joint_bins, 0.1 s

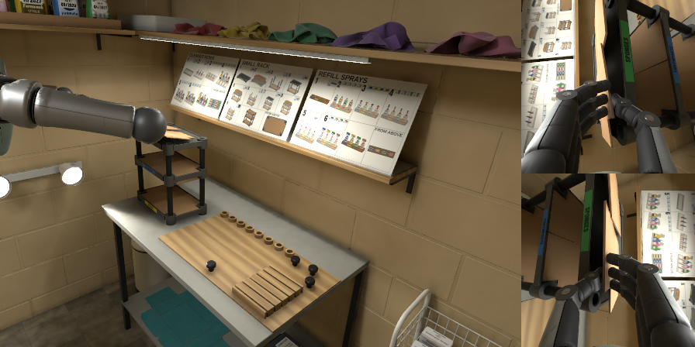R joints 77 37 -98 111 -4 -48 99, 662 15 1206, 82 43 -37, 39 4 92, 0, tips 0 -10 145, 23 6 146, 0 6 146, -23 7 146. L joints 56 64 -67 98 -18 8 77, 692 220 1201, 66 -66 -36, -33 17 -93, 0, tips 0 10 146, 23 -6 145, 0 -7 145, -23 -5 145. Torso joints 928. Base. Camera -154 -1239 1619, 72 59 -37, 65 -76 6

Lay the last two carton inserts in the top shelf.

131 124 133 124 100 131 144 0 128 128 128 128 128 128 128 128 128 128 128 128 136 125 125 126 111 123 126 0 128 128 128 128 129 127 128 128 128 128 128 128 127 128 128 128
